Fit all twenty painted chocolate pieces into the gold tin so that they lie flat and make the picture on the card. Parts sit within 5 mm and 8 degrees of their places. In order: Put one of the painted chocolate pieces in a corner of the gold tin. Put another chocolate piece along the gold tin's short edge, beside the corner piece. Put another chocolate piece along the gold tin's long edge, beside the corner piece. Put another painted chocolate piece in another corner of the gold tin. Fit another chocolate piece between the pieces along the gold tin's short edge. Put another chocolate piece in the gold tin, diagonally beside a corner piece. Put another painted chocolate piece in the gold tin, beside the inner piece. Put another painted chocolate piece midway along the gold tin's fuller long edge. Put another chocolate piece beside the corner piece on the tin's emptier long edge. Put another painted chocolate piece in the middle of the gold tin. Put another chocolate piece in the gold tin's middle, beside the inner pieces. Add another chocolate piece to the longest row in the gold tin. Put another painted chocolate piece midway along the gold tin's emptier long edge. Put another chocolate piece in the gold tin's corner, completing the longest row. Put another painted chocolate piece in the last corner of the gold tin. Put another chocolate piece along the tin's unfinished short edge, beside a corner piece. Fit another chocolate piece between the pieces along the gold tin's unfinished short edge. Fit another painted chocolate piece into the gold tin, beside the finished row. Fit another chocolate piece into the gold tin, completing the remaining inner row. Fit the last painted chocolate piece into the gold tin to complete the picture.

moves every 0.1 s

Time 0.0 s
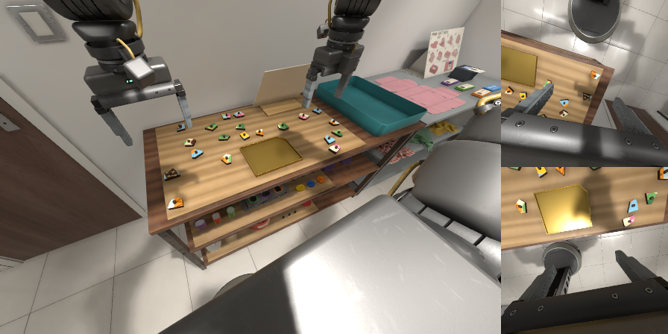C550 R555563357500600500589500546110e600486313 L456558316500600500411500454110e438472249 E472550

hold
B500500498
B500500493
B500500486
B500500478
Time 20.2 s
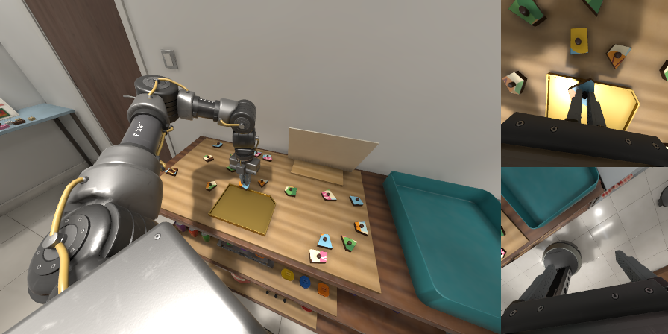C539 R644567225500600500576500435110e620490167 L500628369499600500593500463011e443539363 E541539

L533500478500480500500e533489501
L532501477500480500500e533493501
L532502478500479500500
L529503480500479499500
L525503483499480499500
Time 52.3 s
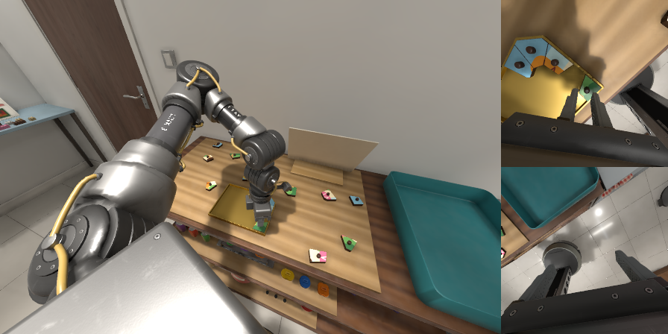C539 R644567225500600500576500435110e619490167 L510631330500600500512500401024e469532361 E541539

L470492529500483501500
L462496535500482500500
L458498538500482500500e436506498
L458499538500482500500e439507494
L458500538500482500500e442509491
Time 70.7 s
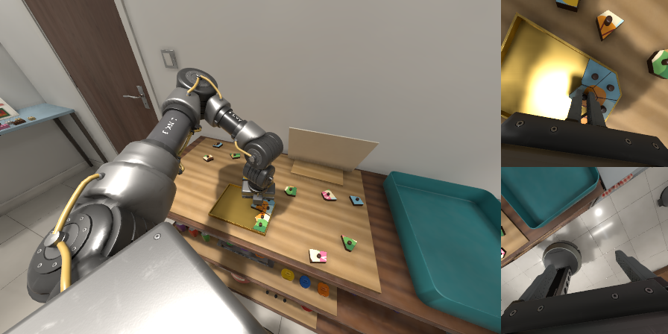C539 R644567225500600500576500435110e620491167 L511636351502597524600500491010e467536363 E541539

hold
hold
hold
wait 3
L500491499498503500500
L500483501496506501500
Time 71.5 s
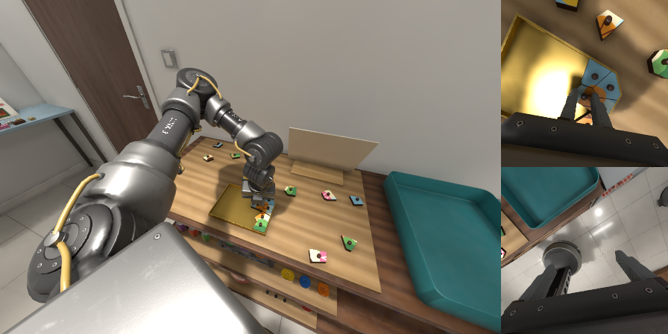C539 R644567225500600500576500435110e620491167 L511635351502597523599500490024e466536362 E541539

L502482509495509501500
L503489520495511501500
L506494533494512501500
L507497542493513502500e485502501
L508499546493513502500e496500500
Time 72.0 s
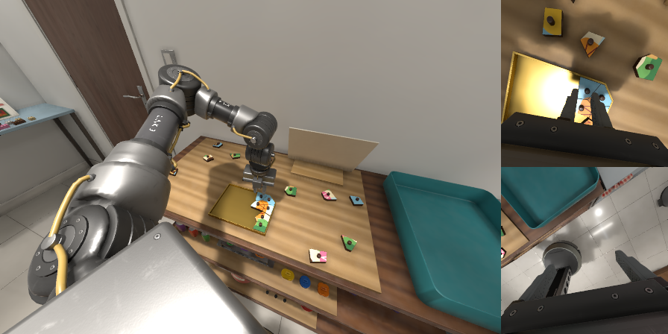C539 R644567225500600500576500435110e620491167 L513629362503599513596500472024e457534363 E541539

L508500545494513502500e505501500
L507502541495513502500
L506503534495513502500
L504503526495511503500
L503502519496509502500e514506501
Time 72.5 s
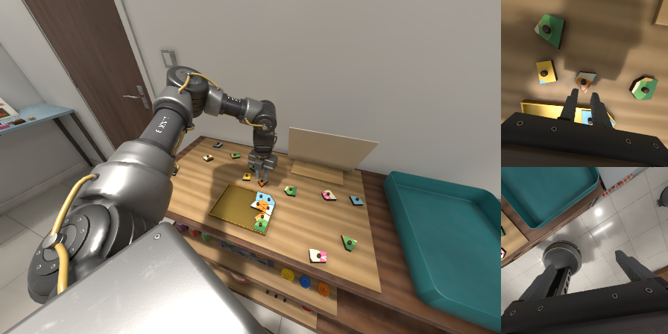C539 R644567225500600500576500435110e620490167 L516630381501600502588500452024e462535363 E541539

L502503510498506501500e507510502
L500504503e501509502
L499503500e500505501
Le500501500
hold
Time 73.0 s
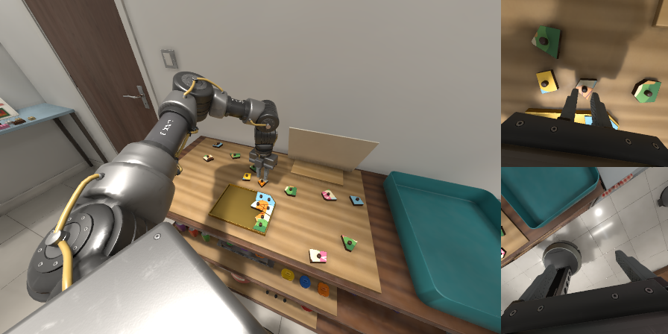C539 R644567225500600500576500435110e620490167 L517632383500600500585500447024e464538363 E541539

hold
hold
L500508500
L500516501
L500517501
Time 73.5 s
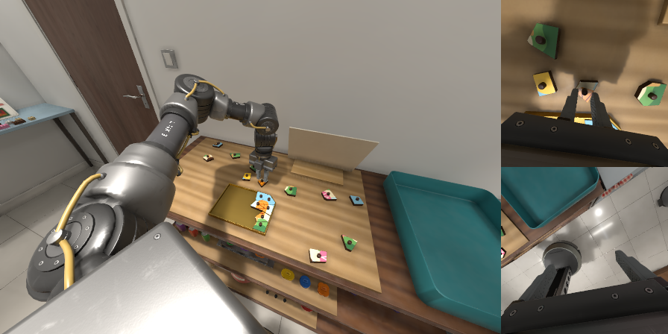C539 R644567225500600500576500435110e620490167 L517635384500600500585500447024e464540364 E541539

L501512501
hold
hold
hold
L500500500500500500484
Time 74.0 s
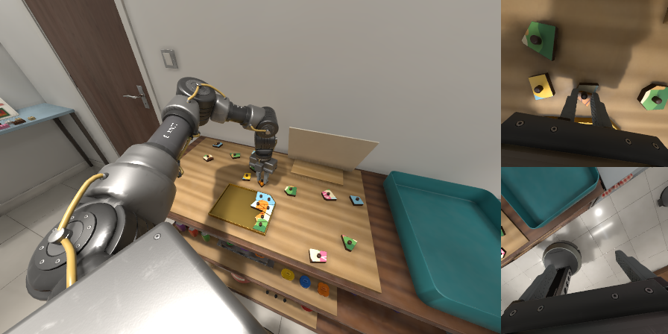C539 R644567225500600500576500435110e620490167 L517637384500600500585500447024e465542364 E541539

hold
hold
hold
hold
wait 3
L499488500500496500500
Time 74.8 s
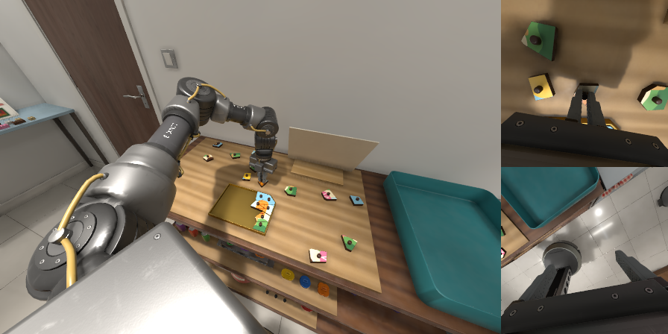C539 R644567225500600500576500435110e620490167 L517637384500600500585500447011e465542364 E541539

L499478499500492500500
L499478496500488500500
L498487492500484501500
L498492488500481500500
L497492485500480500500
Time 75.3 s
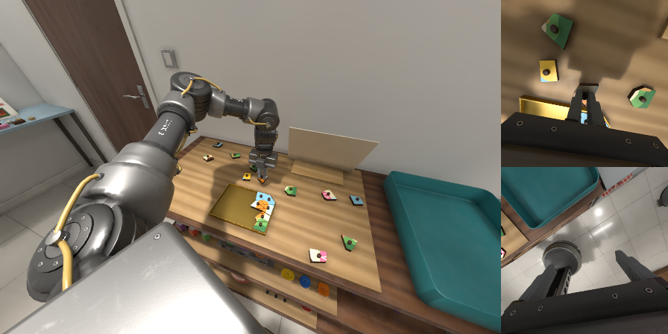C539 R644567225500600500576500435110e620490167 L516630381500600500594500467011e462538363 E541539

L496493483500480500500
L496493482500480500500
L496496482500480500500
L496498482499480500500e494498500
L496500481499480500500e495493499
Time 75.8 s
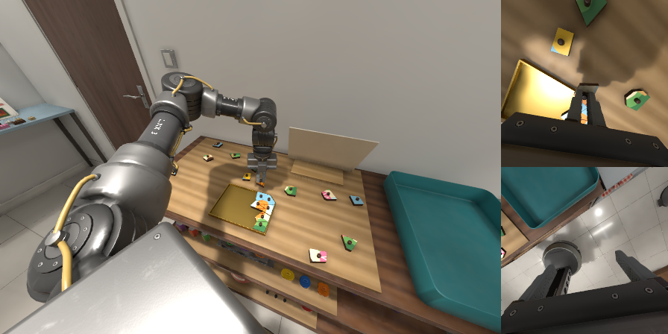C539 R644567225500600500576500435110e620490167 L514627373500600500600500501011e458538364 E541539

L496500481500480500500e497491498
L495500480500480500500e497494498
L496499481500480500500e495500500
L496499481499479500500e495503501
L496500481499479500500e498502500
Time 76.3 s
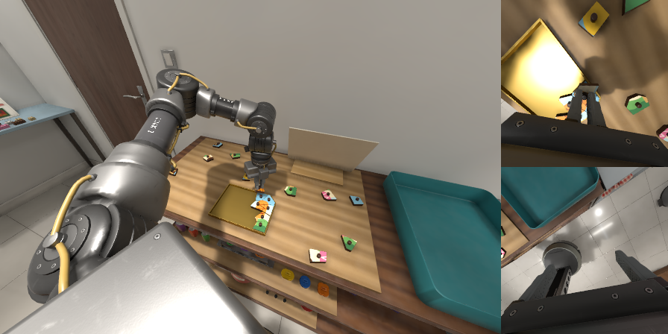C539 R644567225500600500576500435110e620491167 L512627363500600500594500535011e456537363 E541539

L496501481499479500500
L496500481500480500500
L496500481500480500500
L495501481500480500500
L495502482500480500500
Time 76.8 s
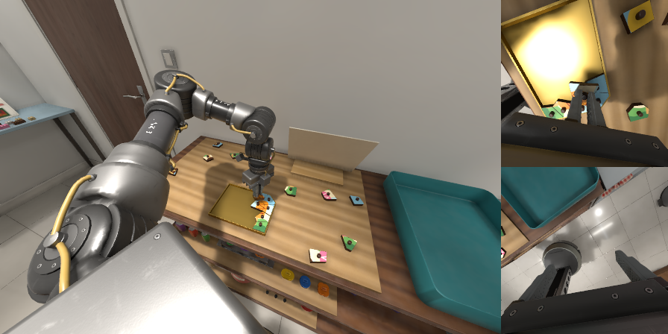C539 R644567225500600500576500435110e620490167 L510627354500600500576500565011e454537363 E541539

L496502482500479500500
L496502481499479500500
L496502481499480500500
L497501483499480500500
L497501486500480501500e505497500
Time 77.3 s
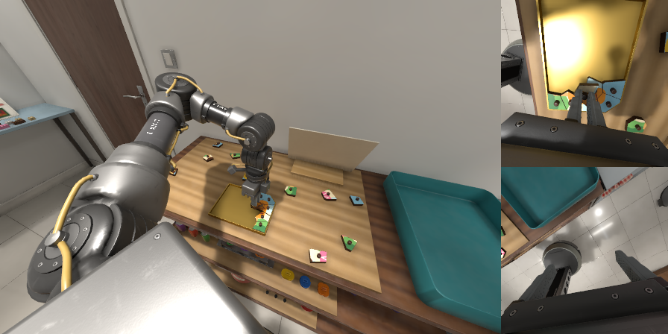C539 R644567225500600500576500435110e620490167 L508628345500600500548500588011e455538363 E541539

L498501489500482501500e505496500
L498501492500485500500
L499502495
L499503499499497500500
L500503500
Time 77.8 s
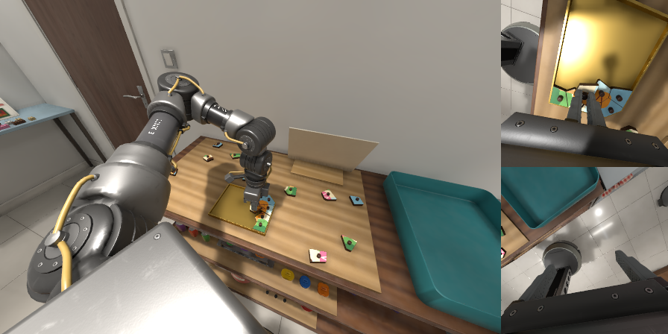C539 R644567225500600500576500435110e620491167 L508629341500600500529500596011e456538364 E541539

hold
hold
hold
L499505500501500500500
L499510501
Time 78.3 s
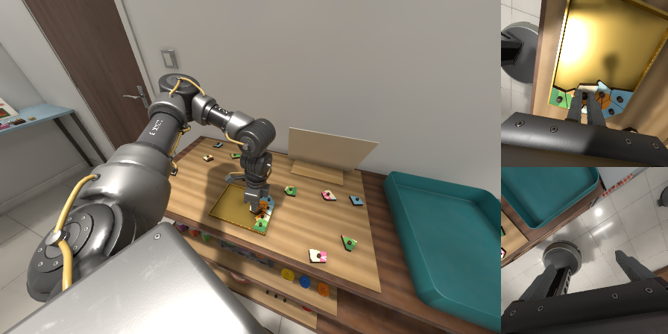C539 R644567225500600500576500435110e620491167 L507631341500600500529500596011e456539364 E541539

L499512500
L500511500
L501509500
L503507501
L503505501
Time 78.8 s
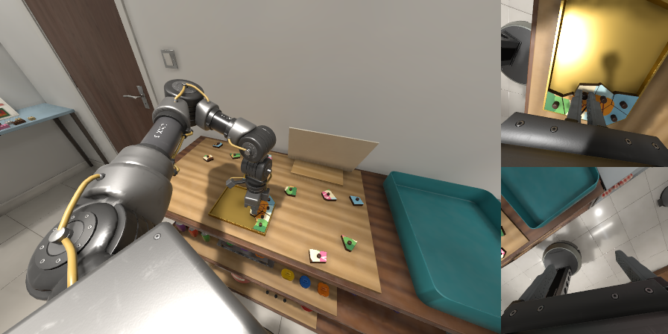C539 R644567225500600500576500435110e620491167 L508636342500600500529500596011e458543364 E541539

hold
L500501500
hold
hold
L500500500500500500514
hold
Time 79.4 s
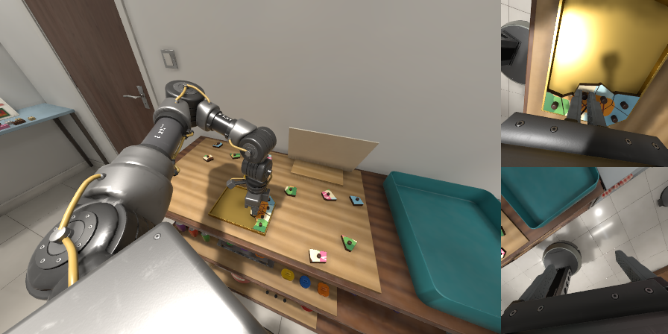C539 R644567225500600500576500435110e620491167 L508636342500600500529500596019e458543364 E541539

hold
hold
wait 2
L499491500500503501500
L498483502501507503500e503479497
L494481512502510504500e503472494
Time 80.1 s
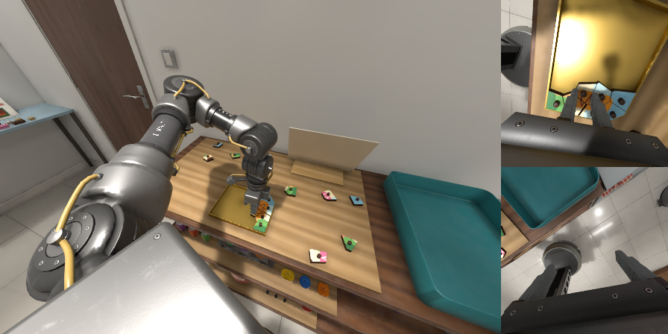C539 R644567225500600500576500435110e620490166 L508632342498600501535500594025e459540364 E541539

L488486524503513506500e498477495
L481492538503514506500
L477496547503515506500
L475498552503515506500
L474499554504515507500
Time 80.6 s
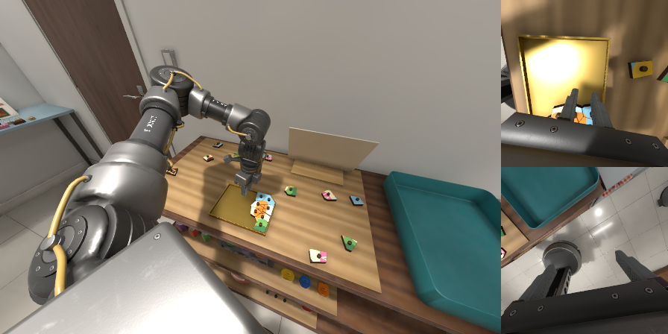C539 R644567225500600500576500435110e620491166 L498629363489599507557501582025e453535362 E541539

L474499554505515506500e486500499
L475499554506515506500e489499499
L475499554506515506500e489500499
L475500555507516505500e490501499
L475500555507516505500e487504499
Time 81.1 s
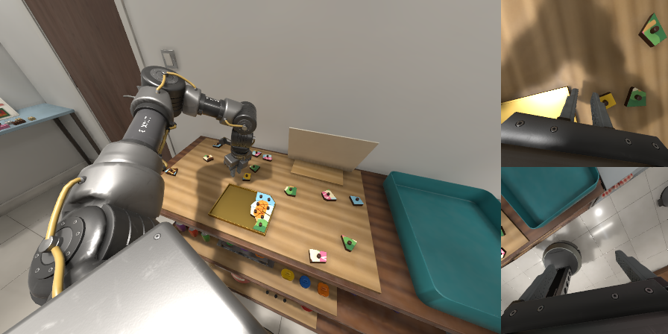C539 R644567225500600500576500435110e620491167 L485629390483597520576500565025e446535362 E541539

L476499555507515505500e487508500
L476499554507515504500e488508500
L477499555507516504500e487510500
L476499555508516503500e484517501
L477499555508515503500e482520500
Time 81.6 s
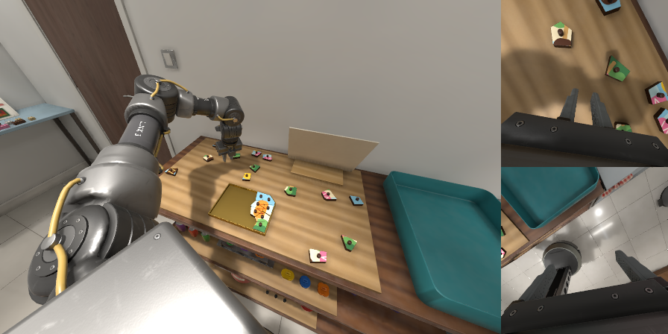C539 R644567225500600500576500435110e620491167 L474628417484592534591500542025e440540362 E541539

L476499555508515503500e484521500
L477500555508515503500e488520500
L477499555508516502500e491517501
L478499555508516501500e493515500
L478499554509515501500e497516501
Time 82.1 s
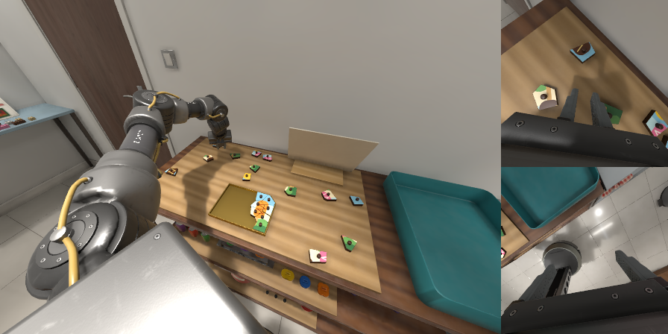C539 R644567225500600500576500435110e620491167 L463628444491587548599500517025e435549362 E541539

L478500554509515501500e503515501
L482501549509515500500
L485501542508516500500
L489502532508514500500
L493501523507512499500
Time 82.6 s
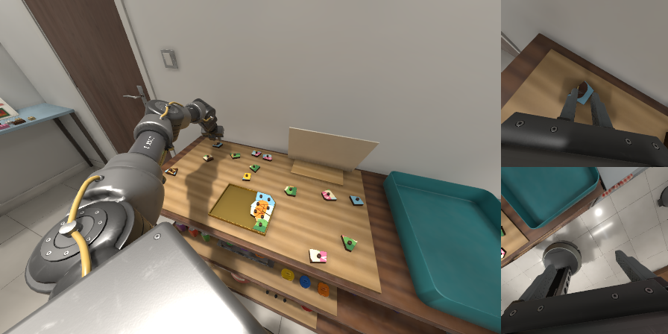C539 R644567225500600500576500435110e620490167 L454629464504580559600500493025e439556364 E541539

L497502513
L499504505502503500500
hold
hold
hold
hold
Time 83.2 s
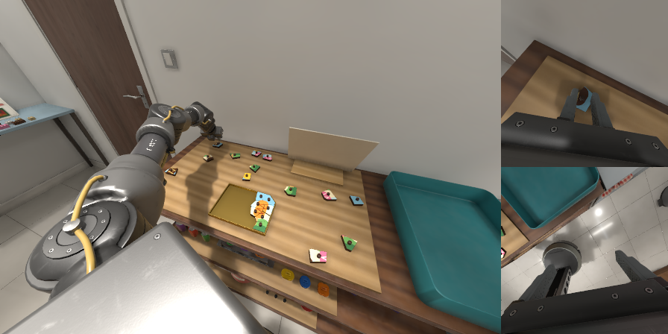C539 R644567225500600500576500435110e620490167 L454630466507579561599500488025e439559364 E541539

L501508500
L502516501
L502517500
L500512500
L500506500500500499500
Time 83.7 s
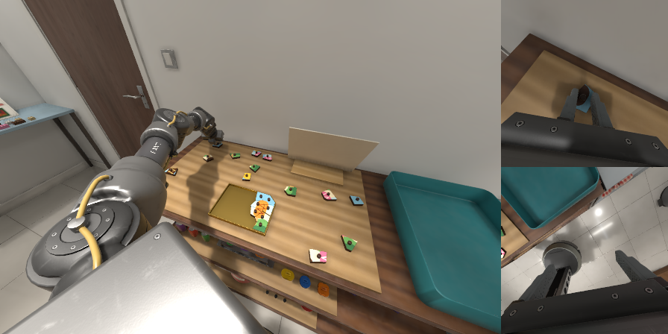C539 R644567225500600500576500435110e620490166 L454636466507579561599500488025e441562364 E541539

hold
L500499500
L500499500500500500484
hold
hold
hold
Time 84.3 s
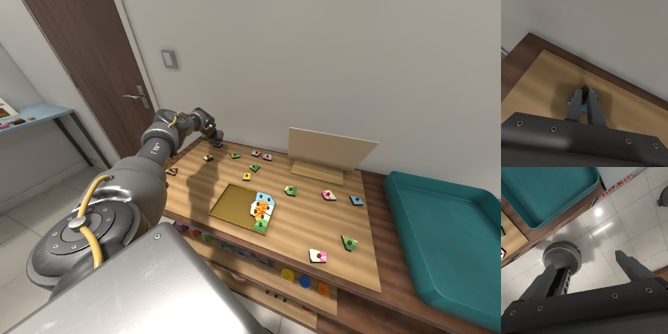C539 R644567225500600500576500435110e620490167 L454636466508579561599500488011e441563364 E541539

hold
hold
L500500500500500500497
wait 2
L499488499500497500500
L500478498500492500500
L503475491500487500500
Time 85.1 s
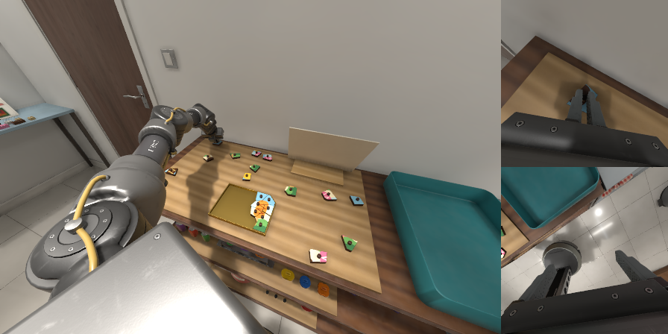C539 R644567225500600500576500435110e620490166 L454631466504579562600499495010e440560364 E541539

L508480480500484500500
L515487468500481500500
L520491459500480500500
L522495454500480501500
L522498452500480501500e511490503
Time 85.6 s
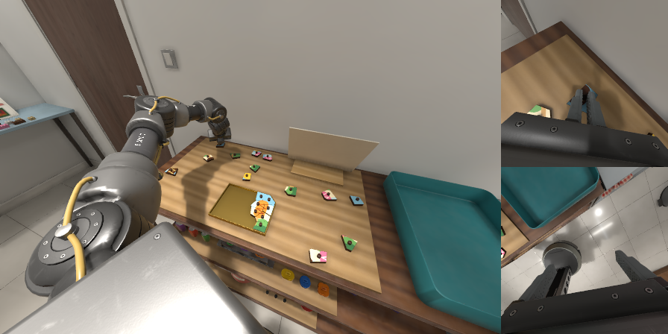C539 R644567225500600500576500435110e620490167 L462625448484578560596499527010e435552363 E541539

L524500452499479500500
L524501452499479500500
L524501451499479500500e535496506
L524501451499479500500e542487504
L524501450499478500500e549477501
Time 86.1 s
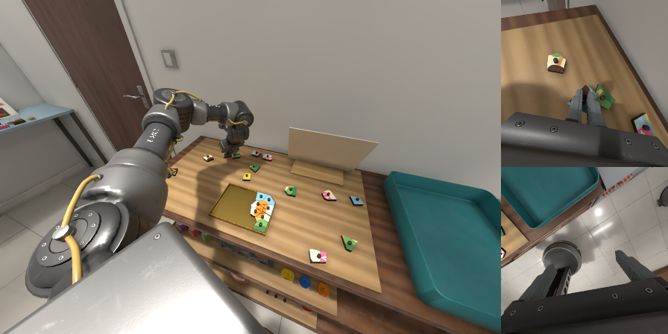C539 R644567225500600500576500435110e620490167 L474626424465579551581499558010e448548364 E541539

L524501450499478501500e556471497
L523500450499478501500e558472494
L523499450499478501500e557474490
L522500449499478500500e554479488
L523500449499479500500e550483486
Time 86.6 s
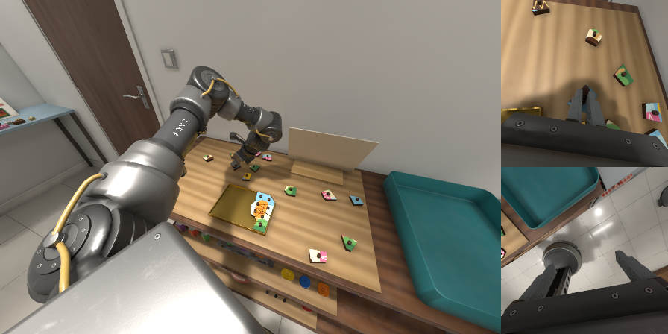C539 R644567225500600500576500435110e620491167 L485626400449579535556499583010e474535361 E541539

L524500449499479500500e548488485
L525501449499478500500e546489483
L525501449499478500500e543491482
L525501449499478500500e537494483
L522503454499479500500e531500486
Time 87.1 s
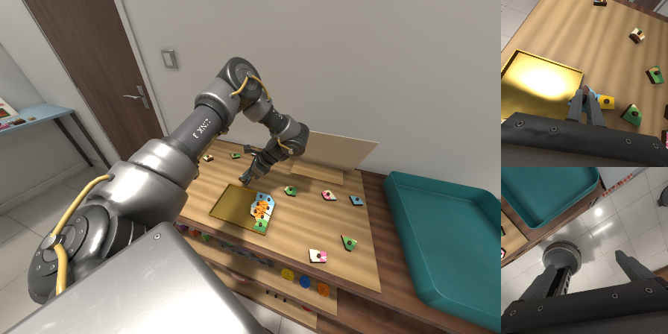C539 R644567225500600500576500435110e620491167 L497626376440579516523499597010e494530353 E541539

L519504460499479500500e525503489
L515505469498481500500e519503491
L511504477499484500500e513501493
L506504487499490500500
L503504494
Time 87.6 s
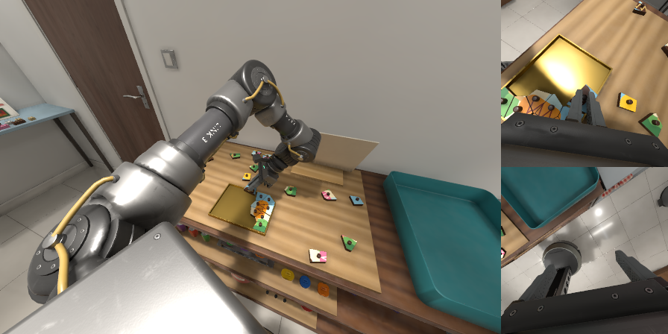C539 R644567225500600500576500435110e620491167 L503628364438579499498499600010e503531349 E541539

hold
hold
hold
L500505500
L499510500
L499513500
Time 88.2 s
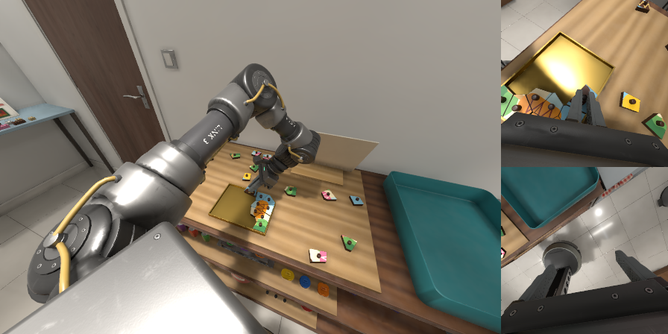C539 R644567225500600500576500435110e620491167 L503630364438579499498500600010e503533350 E541539

L500512500
L501510501
L502507501
L502504501
L501502500
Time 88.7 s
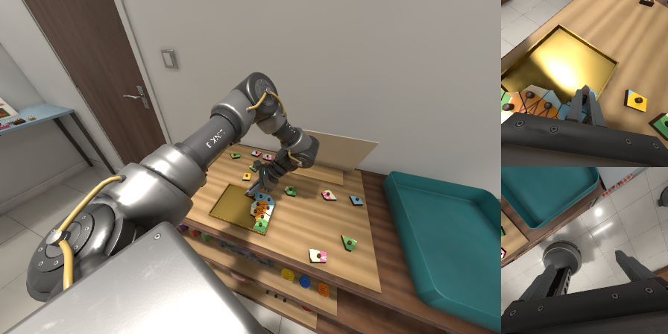C539 R644567225500600500576500435110e620490167 L503635364438579499498500600010e505537350 E541539

hold
hold
hold
L500500500500500500514
hold
hold
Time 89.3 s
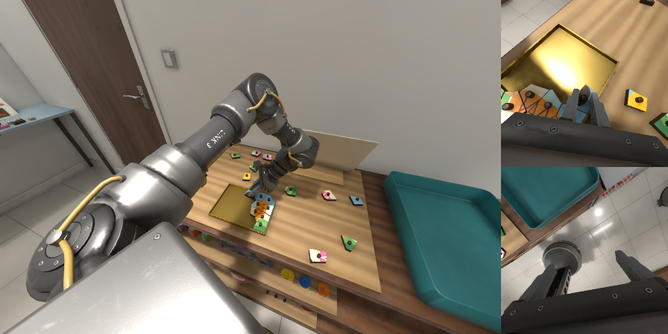C539 R644567225500600500576500435110e620491167 L503635364438579499498500600024e505537350 E541539

hold
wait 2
L500492500500501496500
L503485501500502493500
L511483502500503488500
L521489503500504485500
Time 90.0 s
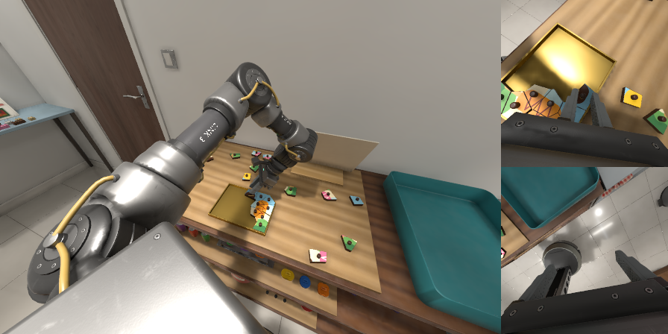C539 R644567225500600500576500435110e620491167 L505631365446584500501500600024e499531351 E541539

L533493505500505483500
L543496507499505482500
L547498507498505481500e489500505
L547500507498505481500e488506507
L546502507498505481500e489510508
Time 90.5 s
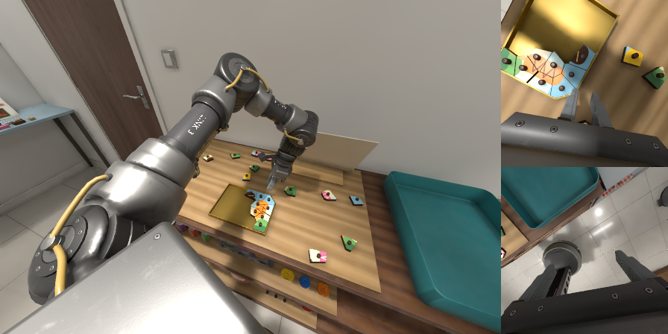C539 R644567225500600500576500435110e620491167 L525628368473596502509500600024e492528354 E541539

L546503507498505481500e489517510
L543504506498506481500
L537504505498505481500
L529503504498505483500
L521502502497504485500
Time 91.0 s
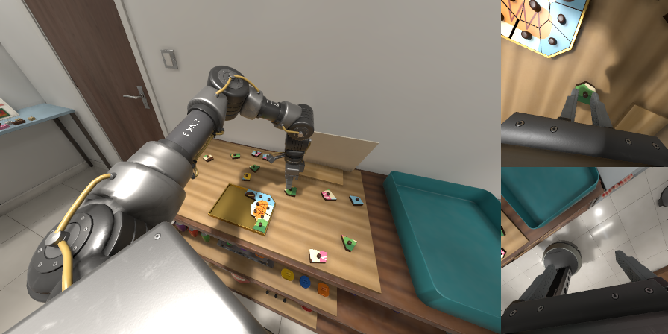C539 R644567225500600500576500435110e620491167 L545630370504600499518500598024e487535358 E541539

L511503501
L504504500499501496500
hold
hold
L499501500
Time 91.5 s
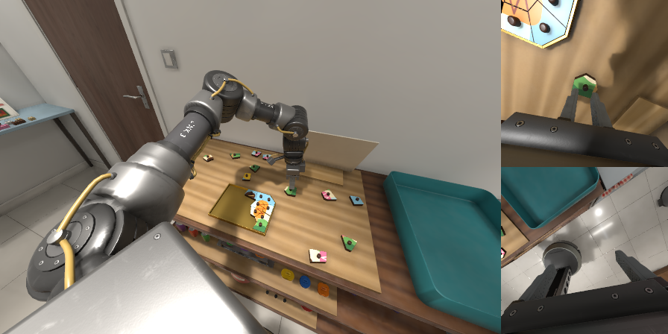C539 R644567225500600500576500435110e620491167 L548631371512599497520500598024e484537359 E541539

L499501500
hold
hold
L500508500
L499515501
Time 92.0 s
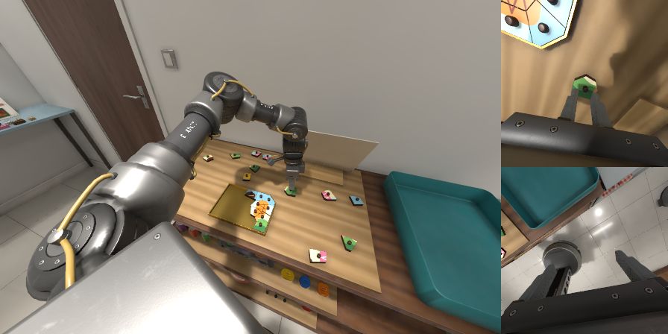C539 R644567225500600500576500435110e620491167 L548633371512599497520500598024e484538360 E541539

L499516501
L500511501
L500506500
hold
hold
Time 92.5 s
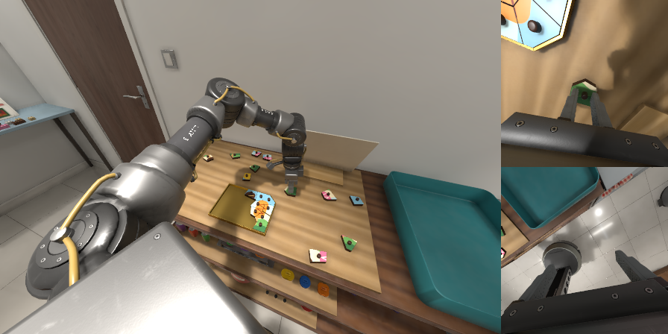C539 R644567225500600500576500435110e620491167 L548637371512599497520500598024e485541360 E541539

L500500500500500500484
hold
hold
hold
hold
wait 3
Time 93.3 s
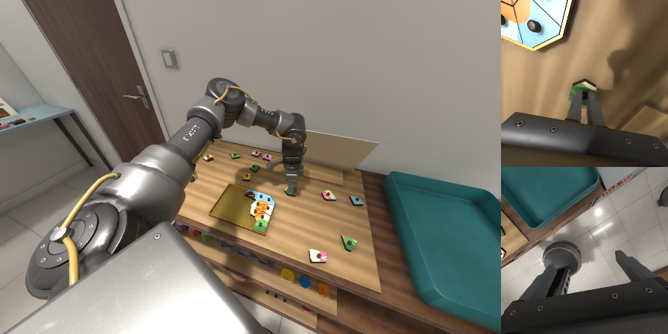C539 R644567225500600500576500435110e620491167 L548638371512599497520500598010e485542360 E541539

L499488500500503500500
L499477499500507500500
L496477496500512500500e495480497
L491485492500516500500
L485490488500518500500
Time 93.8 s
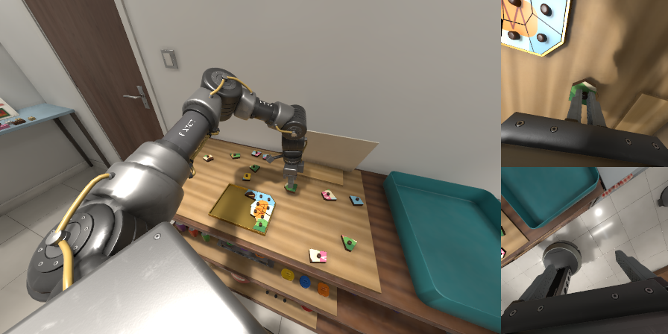C539 R644567225500600500576500435110e620491167 L546630369511599496534500594010e483535359 E541539

L482490485500519500500e481492503
L479493483500519500500e479497504
L478495482500519500500e480499504
L478498482500520500500e481498503
L478499481500520500500e482496502
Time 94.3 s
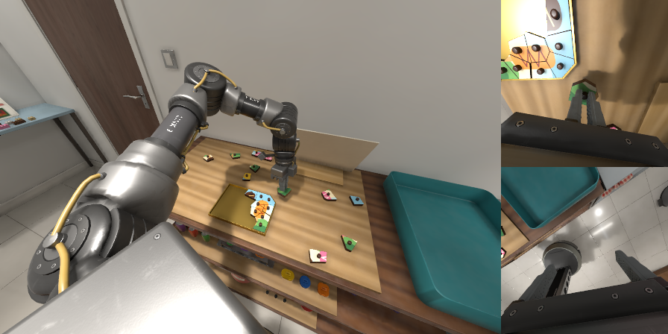C539 R644567225500600500576500435110e620491167 L536627361510599493563499578010e473533361 E541539

L478500481499520500500e484496501
L478500481499519501500e486494500
L478500482500519501500
L478500482500520500500
L478499482500520500500e483501502
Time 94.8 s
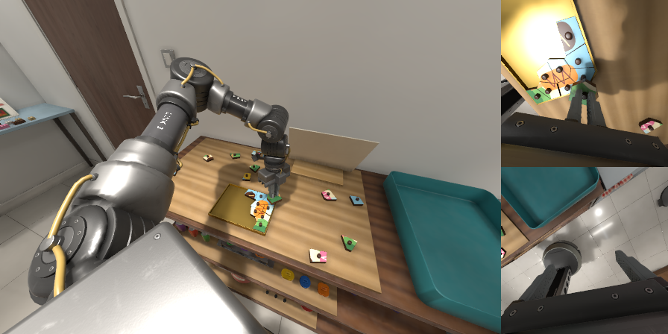C539 R644567225500600500576500435110e620490167 L525627352506599490585500552010e465530361 E541539

L478500482500519500500e483506503
L478500482500519500500
L478501482499519500500
L478500481499520501500
L478501481500520501500
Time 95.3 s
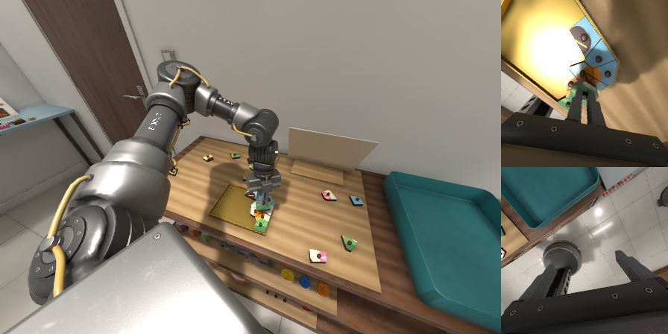C539 R644567225500600500576500435110e620491167 L514627343503599488598500521010e458532362 E541539

L478501482500520500500
L478502483500519500500
L480502485500519500500
L483502487500519500500
L487502490500517500500
